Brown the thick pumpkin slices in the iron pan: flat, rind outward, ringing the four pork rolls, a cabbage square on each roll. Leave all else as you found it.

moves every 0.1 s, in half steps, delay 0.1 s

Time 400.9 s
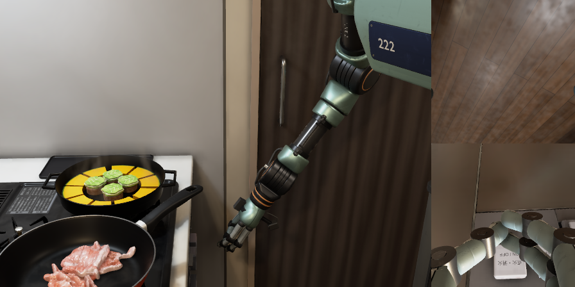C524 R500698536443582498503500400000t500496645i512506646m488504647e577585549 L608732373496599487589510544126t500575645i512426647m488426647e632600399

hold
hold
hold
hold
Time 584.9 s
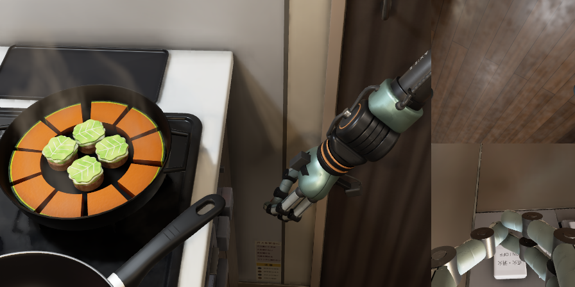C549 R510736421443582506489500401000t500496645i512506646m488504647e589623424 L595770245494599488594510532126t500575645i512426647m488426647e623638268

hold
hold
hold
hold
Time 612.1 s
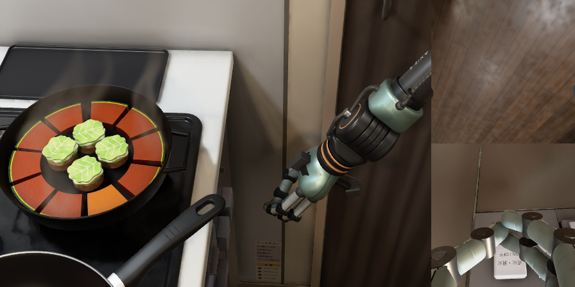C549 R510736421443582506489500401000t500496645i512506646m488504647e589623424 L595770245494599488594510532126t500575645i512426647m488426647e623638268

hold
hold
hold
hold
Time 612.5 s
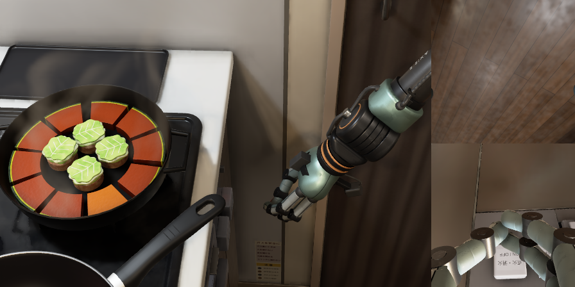C549 R510736421443582506489500401000t500496645i512506646m488504647e589623424 L595770245494599488594510532126t500575645i512426647m488426647e623638268

hold
hold
hold
hold
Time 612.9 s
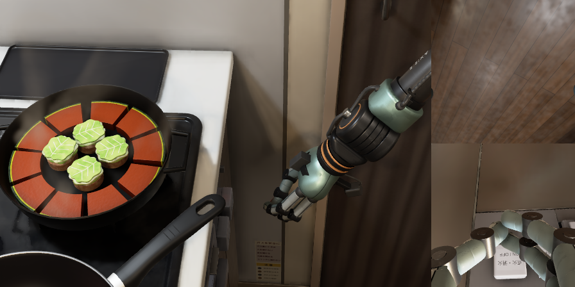C549 R510736421443582506489500401000t500496645i512506646m488504647e589623424 L595770245494599488594510532126t500575645i512426647m488426647e623638268

hold
hold
hold
hold
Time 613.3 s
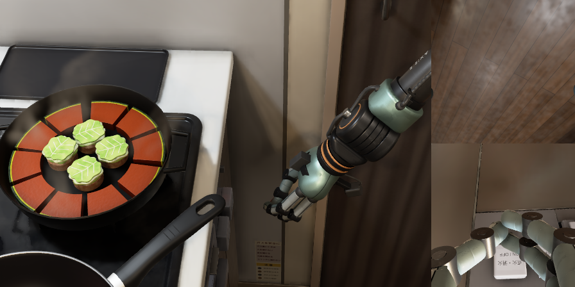C549 R510736421443582506489500401000t500496645i512506646m488504647e589623424 L595770245494599488594510532126t500575645i512426647m488426647e623638268

hold
hold
hold
hold
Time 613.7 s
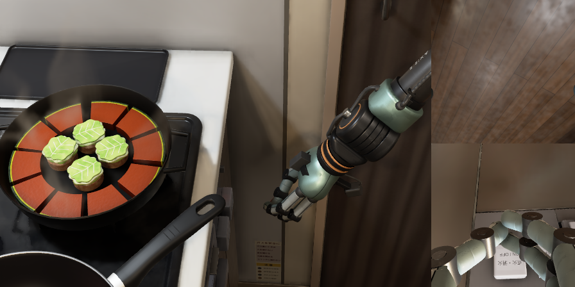C549 R510736421443582506489500401000t500496645i512506646m488504647e589623424 L595770245494599488594510532126t500575645i512426647m488426647e623638268

hold
hold
hold
hold
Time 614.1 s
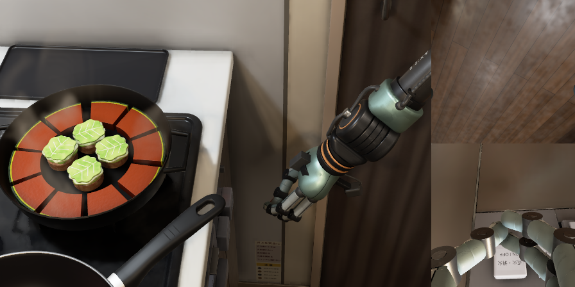C549 R510736421443582506489500401000t500496645i512506646m488504647e589623424 L595770245494599488594510532126t500575645i512426647m488426647e623638268

hold
hold
hold
hold
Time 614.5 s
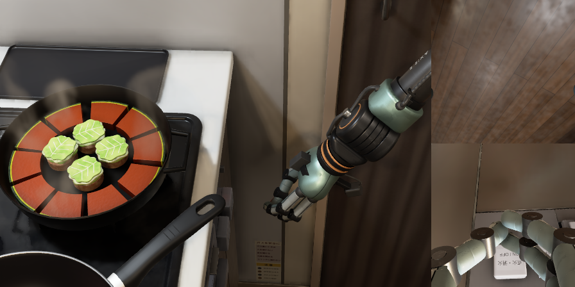C549 R510736421443582506489500401000t500496645i512506646m488504647e589623424 L595770245494599488594510532126t500575645i512426647m488426647e623638268

hold
hold
hold
hold
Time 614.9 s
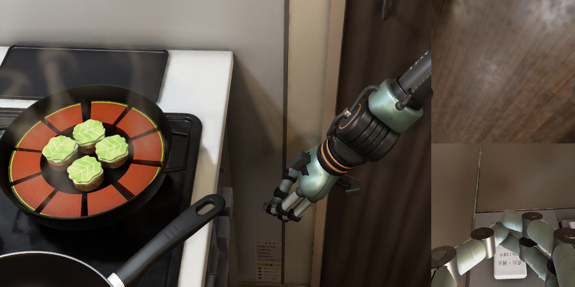C549 R510736421443582506489500401000t500496645i512506646m488504647e589623424 L595770245494599488594510532126t500575645i512426647m488426647e623638268

hold
hold
hold
hold
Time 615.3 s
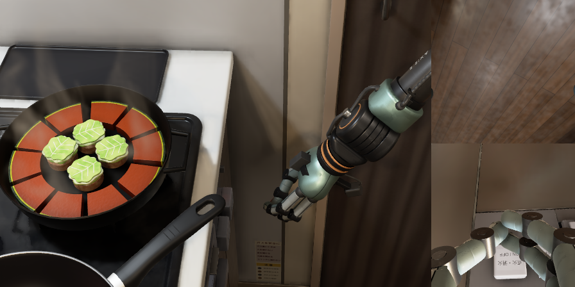C549 R510736421443582506489500401000t500496645i512506646m488504647e589623424 L595770245494599488594510532126t500575645i512426647m488426647e623638268

hold
hold
hold
hold
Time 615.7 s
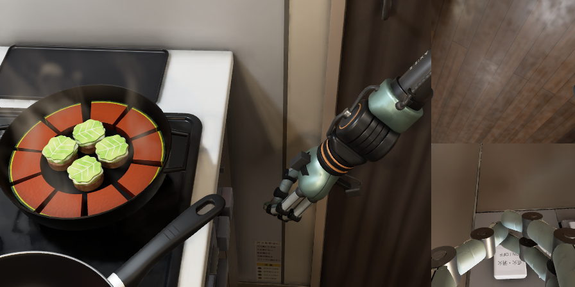C549 R510736421443582506489500401000t500496645i512506646m488504647e589623424 L595770245494599488594510532126t500575645i512426647m488426647e623638268

hold
hold
hold
hold
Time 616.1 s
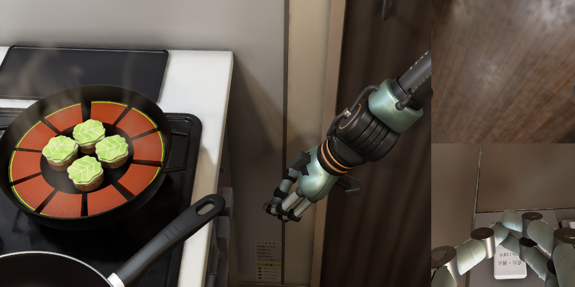C549 R510736421443582506489500401000t500496645i512506646m488504647e589623424 L595770245494599488594510532126t500575645i512426647m488426647e623638268

hold
hold
hold
hold
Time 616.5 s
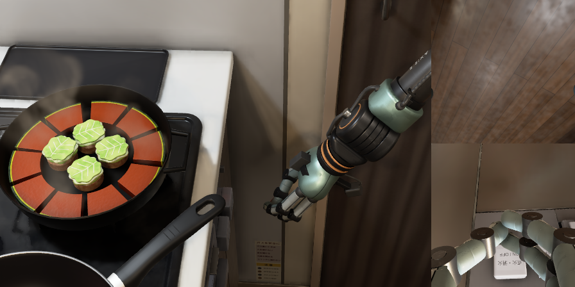C549 R510736421443582506489500401000t500496645i512506646m488504647e589623424 L595770245494599488594510532126t500575645i512426647m488426647e623638268

hold
hold
hold
hold
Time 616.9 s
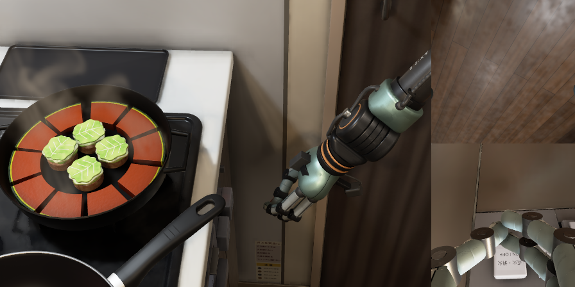C549 R510736421443582506489500401000t500496645i512506646m488504647e589623424 L595770245494599488594510532126t500575645i512426647m488426647e623638268

hold
hold
hold
hold
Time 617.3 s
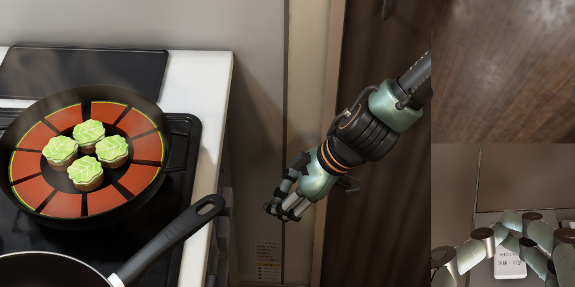C549 R510736421443582506489500401000t500496645i512506646m488504647e589623424 L595770245494599488594510532126t500575645i512426647m488426647e623638268

hold
hold
hold
hold
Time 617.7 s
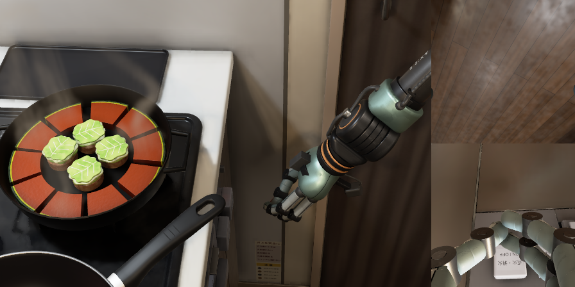C549 R510736421443582506489500401000t500496645i512506646m488504647e589623424 L595770245494599488594510532126t500575645i512426647m488426647e623638268

hold
hold
hold
hold
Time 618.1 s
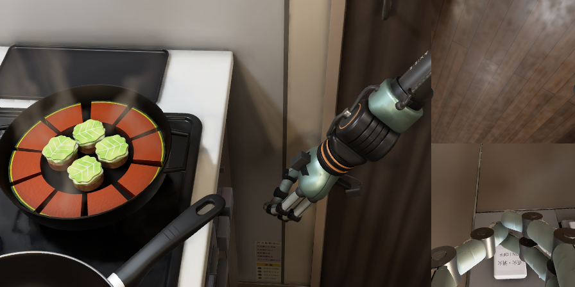C549 R510736421443582506489500401000t500496645i512506646m488504647e589623424 L595770245494599488594510532126t500575645i512426647m488426647e623638268

hold
hold
hold
hold
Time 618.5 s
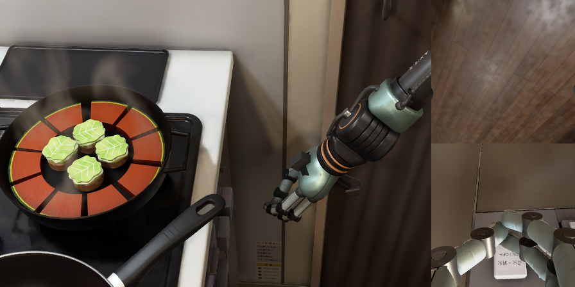C549 R510736421443582506489500401000t500496645i512506646m488504647e589623424 L595770245494599488594510532126t500575645i512426647m488426647e623638268

hold
hold
hold
hold
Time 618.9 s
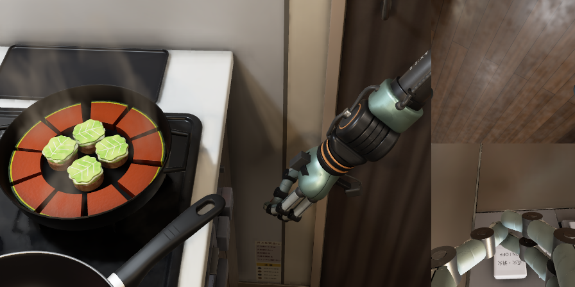C549 R510736421443582506489500401000t500496645i512506646m488504647e589623424 L595770245494599488594510532126t500575645i512426647m488426647e623638268

hold
R498498498
R492498500500502498500
R488498501
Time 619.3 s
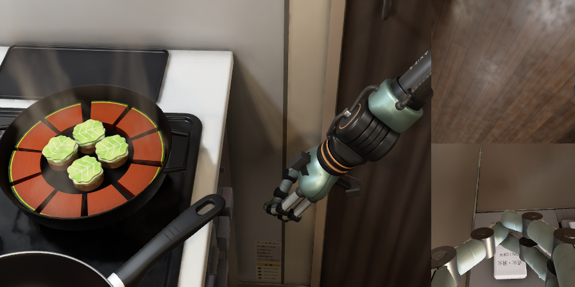C549 R510735421443582506489500401000t500496645i512506646m488504647e589623424 L595770245494599488594510532126t500575645i512426647m488426647e623638268

R488500501
R490500500
R489498498
R488498501
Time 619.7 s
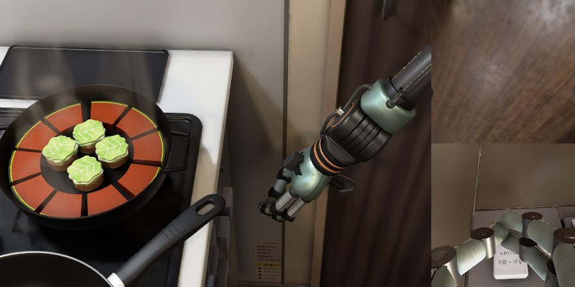C549 R508736421444583506488500401000t500496645i512506646m488504647e587623424 L595770245494599488594510532126t500575645i512426647m488426647e623638268

R488498501
R490500500
R490500500
R488498501
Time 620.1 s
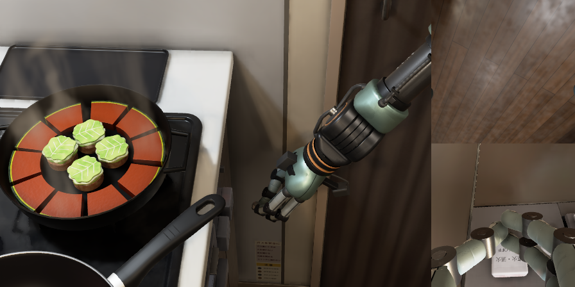C549 R505736422444583506488500401000t500496645i512506646m488504647e585624424 L595770245494599488594510532126t500575645i512426647m488426647e623638268

R490498500
R490498500
R490498502
R488498503
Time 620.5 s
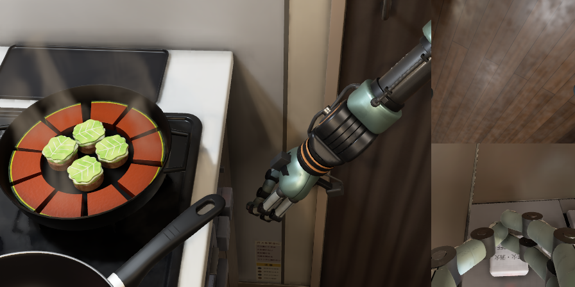C549 R503735422444583506488500401000t500496645i512506646m488504647e584624424 L595770245494599488594510532126t500575645i512426647m488426647e623638268

R488500501
R488500501
R490498500
R490498500
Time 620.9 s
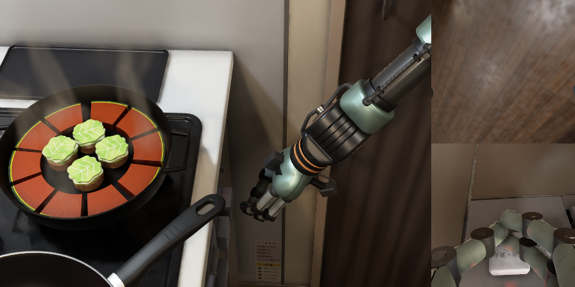C549 R500736422444583506488500401000t500496645i512506646m488504647e582625423 L595770245494599488594510532126t500575645i512426647m488426647e623638268

R490498500
R490498500
R490498500
R488500501
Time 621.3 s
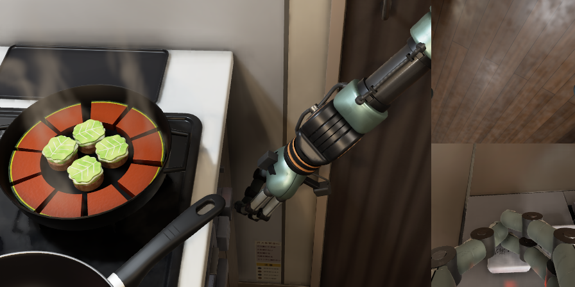C549 R498735422444583506488500401000t500496645i512506646m488504647e580625423 L595770245494599488594510532126t500575645i512426647m488426647e623638268

R488500501
R486498501
R486498501
R484498501
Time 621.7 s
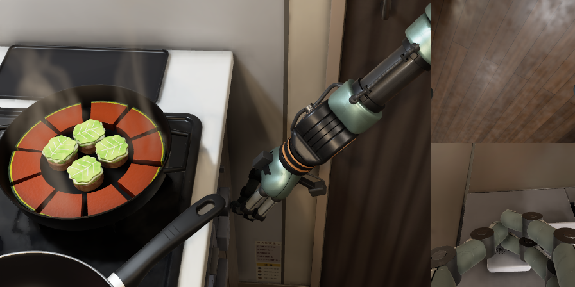C549 R496735422444583507488500401000t500496645i512506646m488504646e579626423 L595770245494599488594510532126t500575645i512426647m488426647e623638268

R482498502
R500500500500500500500
hold
R496500499
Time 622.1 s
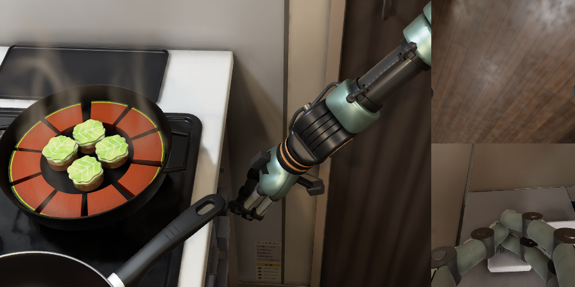C549 R496735423445583507488500401000t500496645i512506646m488505646e578626423 L595770245494599488594510532126t500575645i512426647m488426647e623638268

hold
hold
hold
R509498496
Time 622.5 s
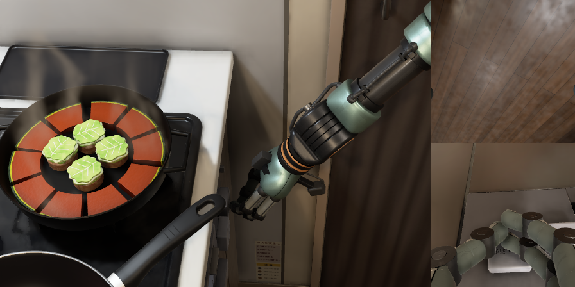C549 R496736423445583507488500401000t500496645i512506646m488504646e578626423 L595770245494599488594510532126t500575645i512426647m488426647e623638268

R525498494500498502500
R546498494
R562498492
R556498492
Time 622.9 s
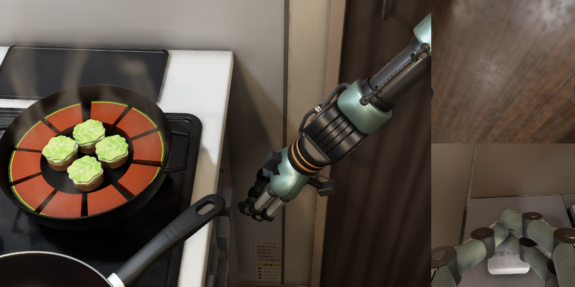C549 R501736422444583506489500401000t500496645i512506646m488504647e583625424 L595770245494599488594510532126t500575645i512426647m488426647e623638268

R544498494
R522498497
R506500499
hold
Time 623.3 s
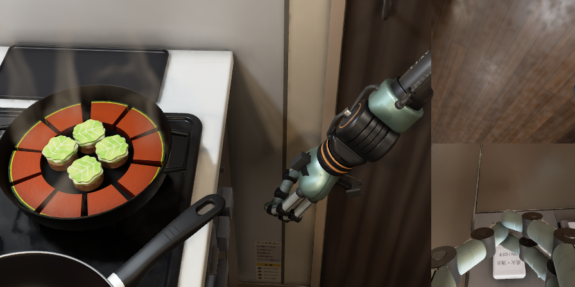C549 R511735421444583506489500401000t500496645i512506646m488504647e589622424 L595770245494599488594510532126t500575645i512426647m488426647e623638268

hold
hold
hold
hold
